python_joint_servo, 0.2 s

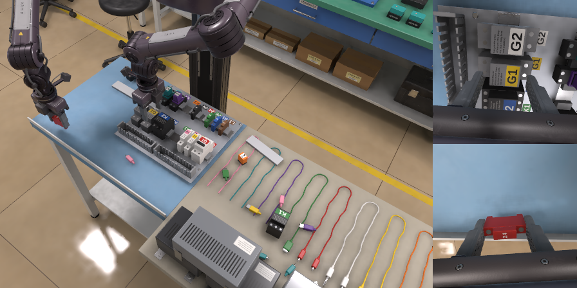R joints 73 49 -105 76 -60 -5 125, 497 -325 853, 0 0 -100, 12 99 0, 53. L joints 84 3 -118 96 -62 -9 -101, 350 -31 889, 0 0 -100, -97 22 0, 60. Torso joints 848. Base. Camera 1050 465 1813, -57 -20 -80, -38 92 4
right.servo_j([1.276, 0.847, -1.836, 1.333, -1.049, -0.081, 2.177])
right.gripper.move(0.053)
left.servo_j([1.463, 0.056, -2.057, 1.679, -1.087, -0.161, -1.757])
left.gripper.move(0.060)
torso.move(0.848)
base.move(0.000, 0.000, 0.000)

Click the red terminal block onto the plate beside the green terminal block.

right.servo_j([1.342, 0.899, -1.805, 1.461, -1.142, -0.099, 2.192])
right.gripper.move(0.043)
left.servo_j([1.528, 0.151, -2.031, 1.779, -1.121, -0.143, -1.742])
left.gripper.move(0.063)
